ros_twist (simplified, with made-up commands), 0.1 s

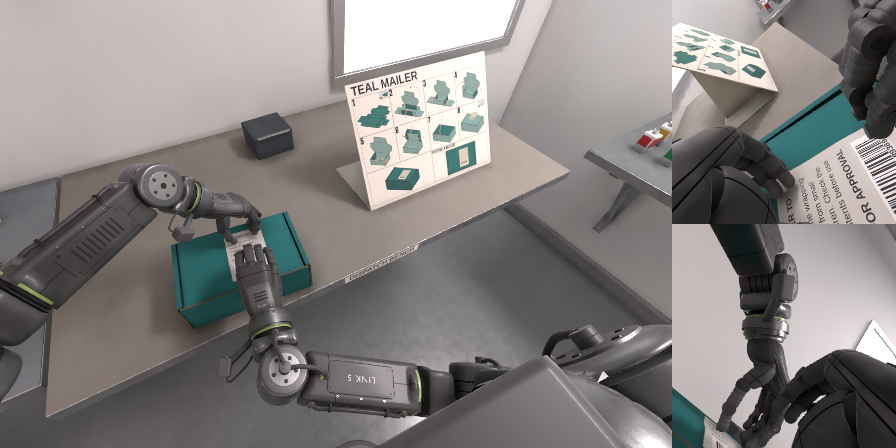R 467 -15 115, 87 -6 -50, 50 -3 87, 29, tips 12 18 104, 18 60 105, 4 60 105, -10 60 102, -23 61 92. L 562 -22 92, 0 -2 -100, -18 98 -2, 30, tips 14 -19 105, 17 -61 105, 3 -61 105, -10 -62 102, -23 -63 92. Base. Camera 120 -32 582, 60 -27 -75, -41 -91 0

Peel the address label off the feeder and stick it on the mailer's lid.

right_twist: {linear: {x: 0.006, y: -0.094, z: 0.001}, angular: {x: -0.02, y: 0.39, z: 0.31}}
right_gripper: {position: 0.029}
right_thumb: {thumb_x: 0.000, thumb_y: 0.000, thumb_z: 0.000}
right_index: {index_x: 0.000, index_y: 0.000, index_z: 0.000}
right_middle: {middle_x: 0.000, middle_y: 0.000, middle_z: 0.000}
right_ring: {ring_x: 0.000, ring_y: 0.000, ring_z: 0.000}
right_little: {little_x: 0.000, little_y: 0.000, little_z: 0.000}
left_twist: {linear: {x: 0.000, y: 0.000, z: 0.000}, angular: {x: 0.00, y: 0.00, z: 0.00}}
left_gripper: {position: 0.034}
left_thumb: {thumb_x: 0.000, thumb_y: 0.000, thumb_z: 0.000}
left_index: {index_x: 0.000, index_y: 0.000, index_z: 0.000}
left_middle: {middle_x: 0.000, middle_y: 0.000, middle_z: 0.000}
left_ring: {ring_x: 0.000, ring_y: 0.000, ring_z: 0.000}
left_little: {little_x: 0.000, little_y: 0.000, little_z: 0.000}
cmd_vel: {linear: {x: 0.000, y: 0.000}, angular: {z: 0.00}}
